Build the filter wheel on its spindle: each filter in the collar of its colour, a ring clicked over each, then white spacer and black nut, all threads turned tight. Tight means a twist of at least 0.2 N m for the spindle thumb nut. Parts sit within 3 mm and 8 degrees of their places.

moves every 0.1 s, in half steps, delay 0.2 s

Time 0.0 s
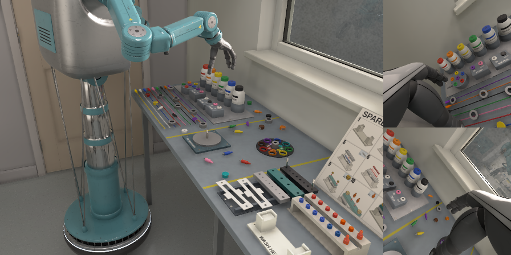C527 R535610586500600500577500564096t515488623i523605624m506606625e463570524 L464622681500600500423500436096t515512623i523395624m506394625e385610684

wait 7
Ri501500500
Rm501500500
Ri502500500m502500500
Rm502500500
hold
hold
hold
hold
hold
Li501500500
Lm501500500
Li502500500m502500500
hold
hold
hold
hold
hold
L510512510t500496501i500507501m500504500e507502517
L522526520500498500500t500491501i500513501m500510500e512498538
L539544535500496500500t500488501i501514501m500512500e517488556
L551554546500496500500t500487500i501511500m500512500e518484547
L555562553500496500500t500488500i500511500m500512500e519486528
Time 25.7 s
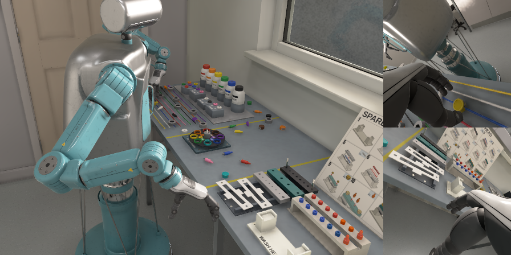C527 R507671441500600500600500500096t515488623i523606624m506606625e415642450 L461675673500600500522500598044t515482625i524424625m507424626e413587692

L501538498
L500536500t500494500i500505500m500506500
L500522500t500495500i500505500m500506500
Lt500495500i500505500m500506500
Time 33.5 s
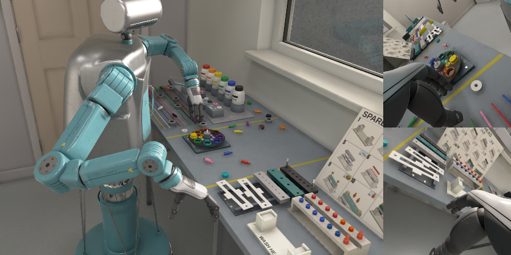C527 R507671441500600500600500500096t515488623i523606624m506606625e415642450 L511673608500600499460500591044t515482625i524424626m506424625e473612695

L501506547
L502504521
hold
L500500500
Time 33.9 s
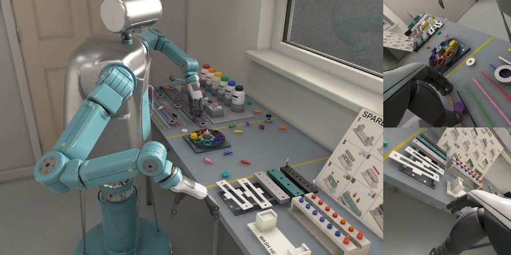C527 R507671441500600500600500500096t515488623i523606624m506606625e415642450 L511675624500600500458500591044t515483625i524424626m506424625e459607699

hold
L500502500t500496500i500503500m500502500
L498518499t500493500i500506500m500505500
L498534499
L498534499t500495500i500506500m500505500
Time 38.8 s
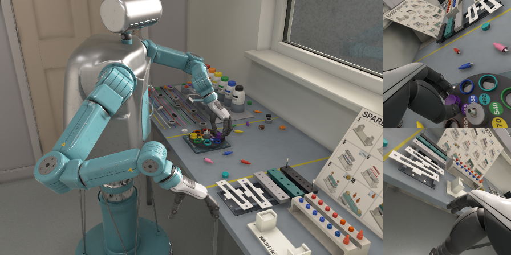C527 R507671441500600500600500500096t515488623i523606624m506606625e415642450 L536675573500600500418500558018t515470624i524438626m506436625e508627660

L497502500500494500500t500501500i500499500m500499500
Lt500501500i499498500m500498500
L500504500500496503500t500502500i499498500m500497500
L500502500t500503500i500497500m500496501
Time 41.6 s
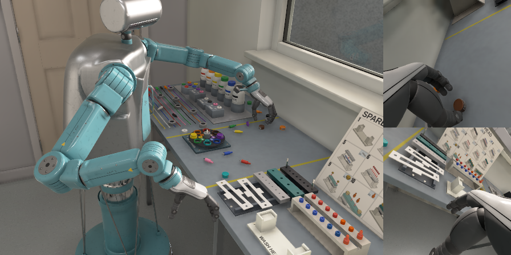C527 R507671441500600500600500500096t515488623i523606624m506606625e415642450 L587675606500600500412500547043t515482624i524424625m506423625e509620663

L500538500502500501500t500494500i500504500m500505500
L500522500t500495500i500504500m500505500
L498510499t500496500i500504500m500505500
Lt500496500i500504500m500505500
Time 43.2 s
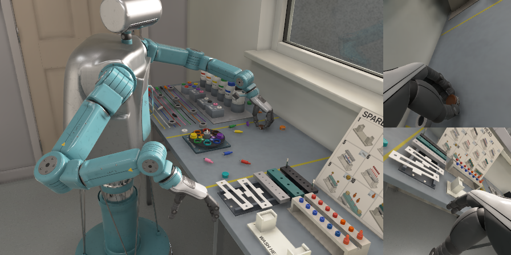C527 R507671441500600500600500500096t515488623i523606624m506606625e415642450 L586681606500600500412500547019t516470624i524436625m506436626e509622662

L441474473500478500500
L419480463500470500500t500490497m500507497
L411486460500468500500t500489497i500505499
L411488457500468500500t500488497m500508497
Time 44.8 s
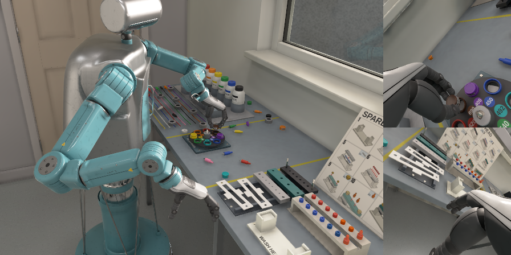C527 R507671441500600500600500500096t515488623i523606624m506606625e415642450 L533670583500600500401500483018t515470624i524437625m507437626e511631651

L500502500
L498512499
L498520499
L500520500
L500514500
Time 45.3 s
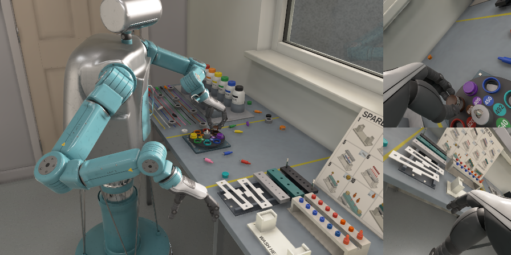C527 R507671441500600500600500500096t515488623i523606624m506606625e415642450 L533672583500600500401500483018t515470624i524437625m507437626e511631651

L500512500
L500510500
hold
hold
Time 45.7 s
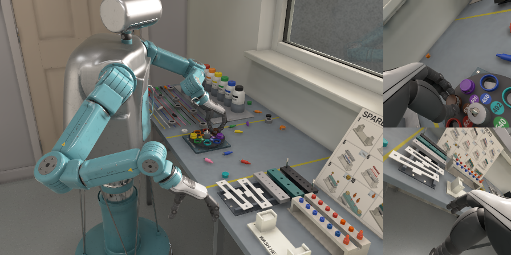C527 R507671441500600500600500500096t515488623i523606624m506606625e415642450 L533675583500600500401500483018t515470624i524437625m507437626e510633651

L498502499500502500500t500491498i500503499m499506498
L498502499500504500500t500497499i500501499m500502499
L497502500500506500500t500501500i500499500m500499500
L499502502500506500500t500501500i500499500
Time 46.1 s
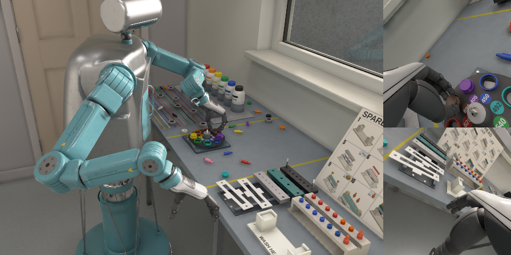C527 R507671441500600500600500500096t515488623i523606624m506606625e415642450 L533675582500600500401500484018t515470625i524437625m506437625e510633651

L500502500t500502500i500498500m500498500
Lt500502500i500497500m500497500
Lt500506500i500494500m500493500
L500500500t500505500m500492501
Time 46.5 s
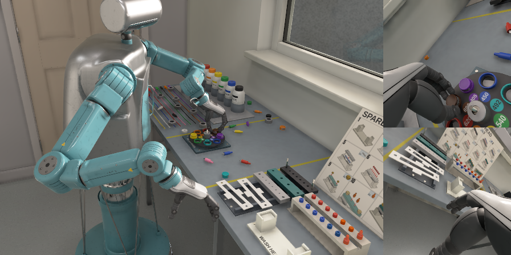C527 R507671441500600500600500500096t515488623i523606624m506606625e415642450 L533675583501600500401501487022t515473625i524435625m507436625e509633652

Lt500503500
L502494501t500502500i500497500m500497500
L510482502500502500500t500505500i500494500m500495500
L529476508500504500500t500505500
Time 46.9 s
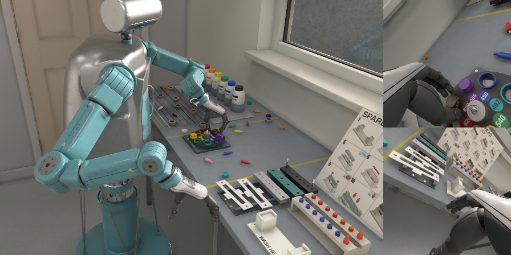C527 R507671441500600500600500500096t515488623i523606624m506606625e415642450 L533675583500600500401500487034t515477625i524430625m507428626e509633652

L559484517499508502500e502470526
L584496527500512500500e499468533
L596500530500514500500
L597502529500514500500
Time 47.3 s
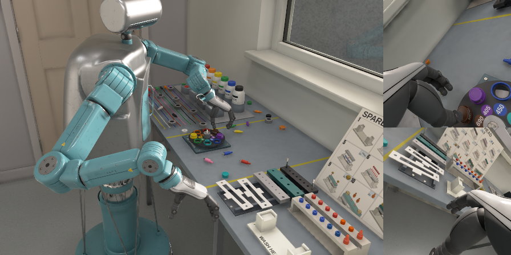C527 R507671441500600500600500500096t515488623i523606624m506606625e415642450 L541672585500600500400500492043t515482625i524424625m507424626e510629655

L597502529498514499500
L596504530498514499500
L594504529498514499500e506482499
L594504529501514498500e511482491
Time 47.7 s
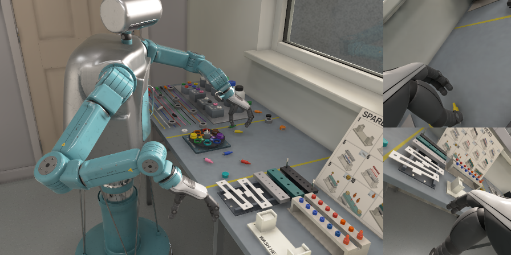C527 R507671441500600500600500500096t515488623i523606624m506606625e415642450 L562672591500600500400500502044t515482625i524424625m507423626e510625659

L595504528501512498500e514486483
L595506528500512500500e516492474
L597504529498514499500e519490467
L594504529498514499500
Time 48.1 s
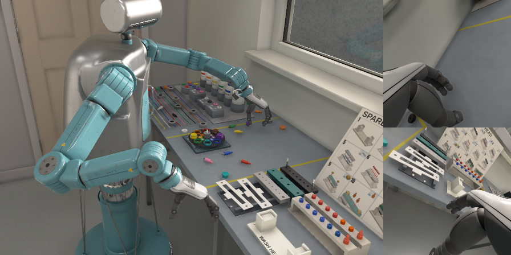C527 R507671441500600500600500500096t515488623i523606624m506606625e415642450 L582673596499600501401499511044t515482625i524424625m507423626e512622658

L593504528500514497500
L588506525501512498500
L569508519501510498500
L548506512
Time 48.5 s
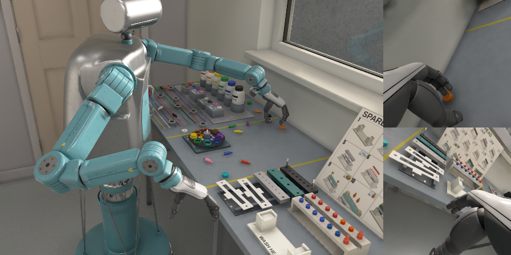C527 R507671441500600500600500500096t515488623i523606624m506606625e415642450 L601674602500600500402500521044t515482625i524424625m507423626e516619648

L524504504501504498500
hold
L500502500500500500500
hold
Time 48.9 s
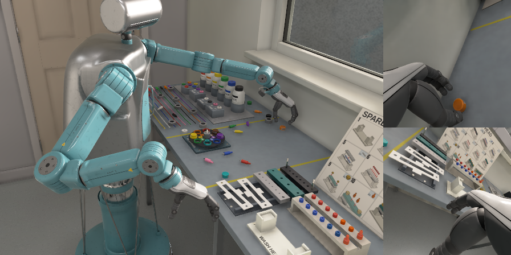C527 R507671441500600500600500500096t515488623i523606624m506606625e415642450 L610675604500600500403500525044t515482625i524424625m507423626e519618635

Lt500497500i500501500m500502500
L498514499t500493500i500505500m500506500
L498532499
L500536500t500495500i500504500m500506500
L500526500t500495500i500504500m500506500
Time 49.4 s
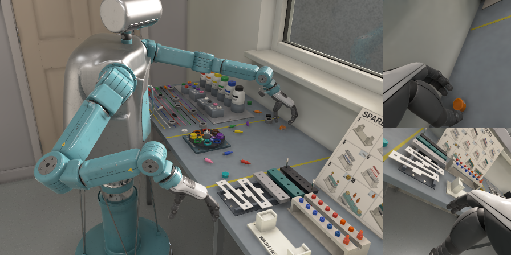C527 R507671441500600500600500500096t515488623i523606624m506606625e415642450 L610676604500600500403500525039t515479625i524425625m507426626e519619635

L500514500t500496500i500504500m500506500
L500506500t500495500i500504500m500506500
Lt500495500i500504500m500506500
Lt500500499i500504500m500501499
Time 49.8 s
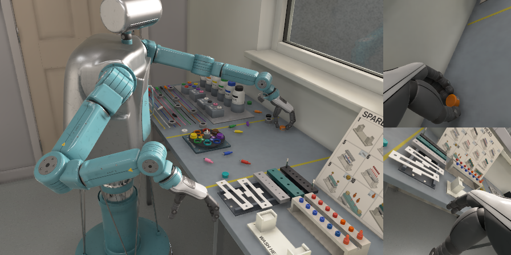C527 R507671441500600500600500500096t515488623i523606624m506606625e415642450 L610681604500600500403500525026t515473625i524431625m507433626e519621633

Lt500500499i500504500m500500499
Li500504500
Li500505500
Li499500500
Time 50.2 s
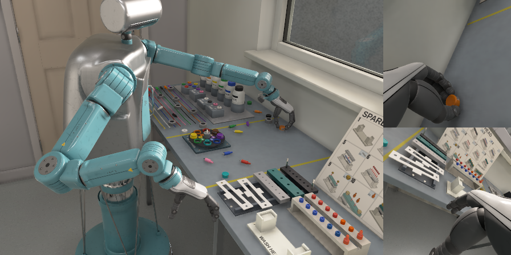C527 R507671441500600500600500500096t515488623i523606624m506606625e415642450 L610682604500600500403500525022t515472624i524436625m507435625e519621632

Lt500494499i499501499m500503499
Lt501490498i499503499m499504499
hold
L497496500t501493498m500504499
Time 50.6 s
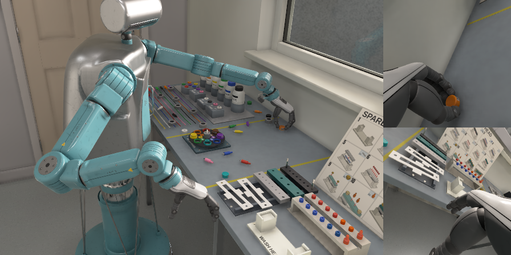C527 R507671441500600500600500500096t515488623i523606624m506606625e415642450 L610682604500600500403500525021t515472624i524437625m507436625e519621632

L490482500500498500500i499504499
L476474500500496500500
L451476500500490500500t500493498
L430488500500486500500e473498591
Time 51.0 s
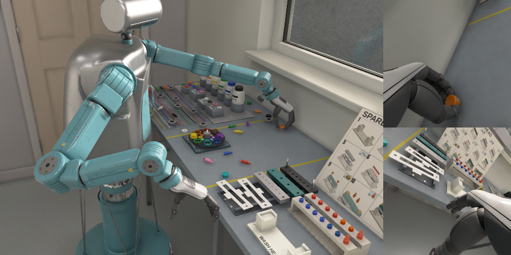C527 R507671441500600500600500500096t515488623i523606624m506606625e415642450 L609680604500600500403500524019t516471624i524437626m506436625e519621635

L415492499500484500500t500491498i500505498m500505498
L402492497499482502500t500490498
L393492493499480502500t501489498m499506498
L389492488499478502500i499505499
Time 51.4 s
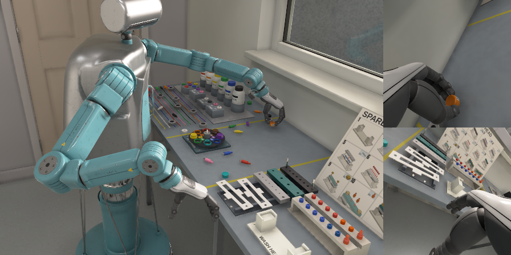C527 R507671441500600500600500500096t515488623i523606624m506606625e415642450 L596677605501600501401501516019t515471624i524438625m507436625e514621653

L389492484499478502500e476504537
L390492479500478503500
L392492476500478503500
L393492472500478503500
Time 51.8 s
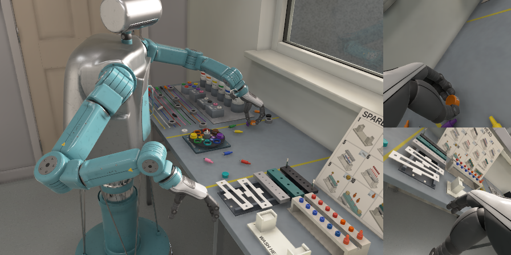C527 R507671441500600500600500500096t515488623i523606624m506606625e415642450 L573675603501600500400501500018t515470624i524438625m506437625e507623665

L394492467500478503500
L394492463502478501500e509518472
L394492460502478501500e516522460
L396492457500480503500e525518447
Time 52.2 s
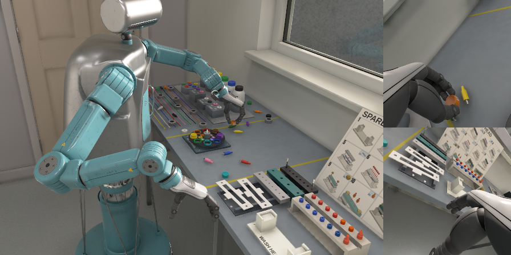C527 R507671441500600500600500500096t515488623i523606624m506606625e415642450 L551673598501600500401500484018t515470624i524438625m506437625e506626665

L397494452500480503500e540494433
L399492449500480503500e565434411
L408492453502480501500e568404399
L431498466502484501500e548418407
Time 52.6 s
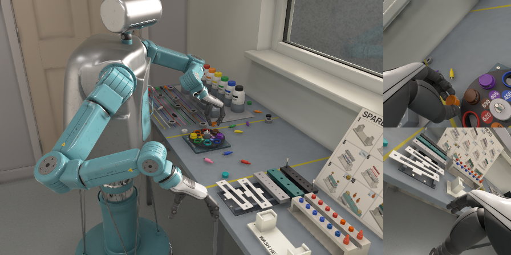C527 R507671441500600500600500500096t515488623i523606624m506606625e415642450 L529671590500600499405500469018t515470624i524438625m506437625e510628655

L454500478502490501500e525452432
L478500490e511478466
L495500497500498503500t500491497i499504498m500505498
Lt500493498i499503499m500504499
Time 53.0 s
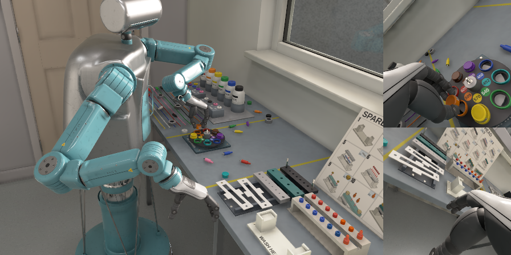C527 R507671441500600500600500500096t515488623i523606624m506606625e415642450 L514670583501600499409501459018t515470624i524438625m506437625e520613638

L500500500
L500502500
L498510499e501500496
L500522497e501498491
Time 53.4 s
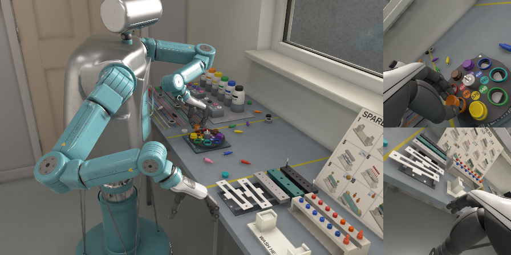C527 R507671441500600500600500500096t515488623i523606624m506606625e415642450 L513670583500600500409500458019t515471624i523438625m506437626e520612636

L501520498e502492490
L500514500e501490491
L500510500e501494496
L500510500
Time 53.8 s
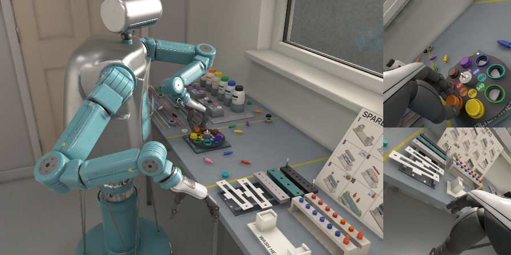C527 R507671441500600500600500500096t515488623i523606624m506606625e415642450 L513674582500600500409500458019t515471624i523438625m506437626e521612635

L500508500
Lt500492498i500505498m500505497
Lt501491497m500506497
Lt501490498i499505499
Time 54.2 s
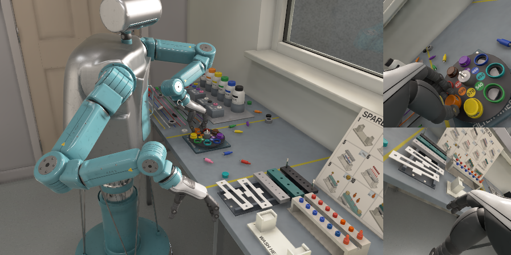C527 R507671441500600500600500500096t515488623i523606624m506606625e415642450 L513675582500600500409500458018t515470624i523437625m506436626e521611635

hold
R500500500 L500500500i499505499
hold
hold
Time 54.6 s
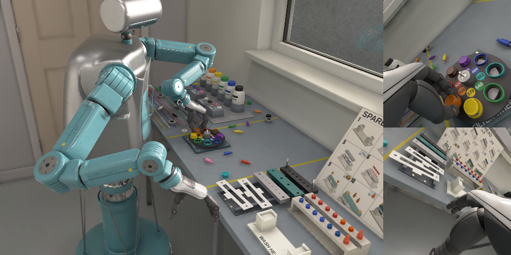C527 R507671441500600500600500500096t515488623i523606624m506606625e415642450 L513675582500600499409500458018t515470624i524438625m506436625e521611635

hold
L500500500
hold
hold
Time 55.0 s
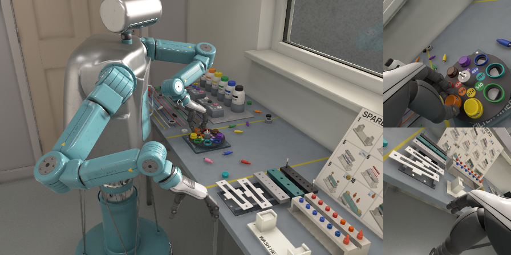C527 R507671441500600500600500500096t515488623i523606624m506606625e415642450 L513675582500600499409500458018t515470624i524438625m506436625e521611635

hold
L500504500500498500500t501492498i499504499m500504499
L500508500500496500500t500497500i500501500m500502500
L500506500500494500500t500501500i500499500m500499500
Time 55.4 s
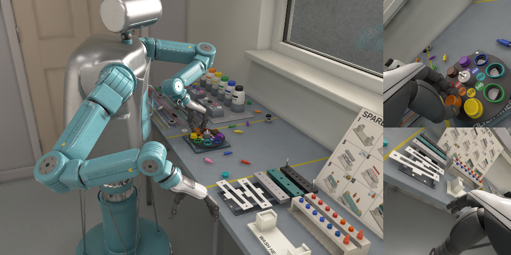C527 R507671441500600500600500500096t515488623i523606624m506606625e415642450 L513675582500600500409500458018t515470624i524438625m506436625e521611635

L499506502502494501500t500502500i500499500
Lt500502500i500498500m500498500
Lt500502500i500497500m500497500
Lt500505500i500493500m500493501
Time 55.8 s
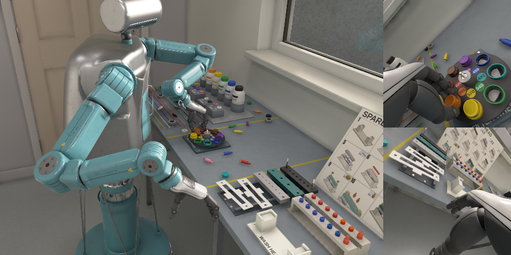C527 R507671441500600500600500500096t515488623i523606624m506606625e415642450 L513675582500600500411500455021t514472624i524437625m506436625e521612634

Lt501505500m500492501
L500502500t501503500m500491502
Lm500497501
L500498500t500501500i500498500
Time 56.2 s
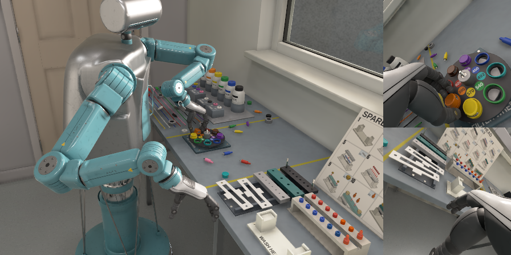C527 R507671441500600500600500500096t515488623i523606624m506606625e415642450 L513676582500600500411500455033t515477624i524430625m506429625e521612634

L507486505t500505500i500494500m500497500
L515472513500498500500t500505500e502462514
L540468533504494501500e503422531
L567472554508492503500e493410549
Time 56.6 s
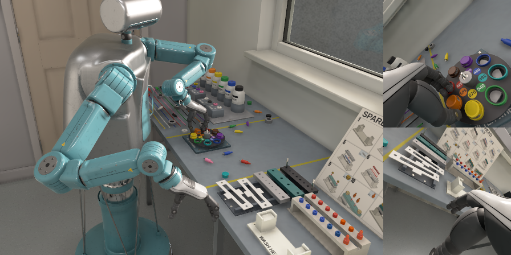C527 R507671441500600500600500500096t515488623i523606624m506606625e415642450 L514674583500600500411500454039t515480624i524426626m506426626e521611635

L584480568507488505500e482434571
L587488571505484503500e478466573
L587494571503482502500e477484564
L587496571503480502500e479490551
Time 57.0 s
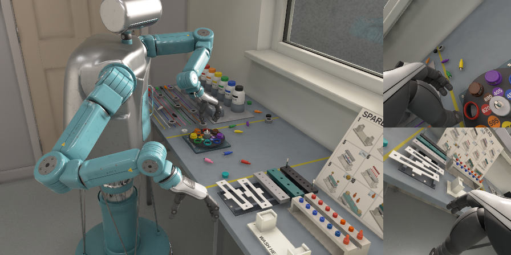C527 R507671441500600500600500500096t515488623i523606624m506606625e415642450 L528669594497600504414500448043t515482624i524424626m506424626e520596644

L587500571503480500500e481494541
L587502571503478500500e485498531
L589502572503478500500
L587502571501476498500
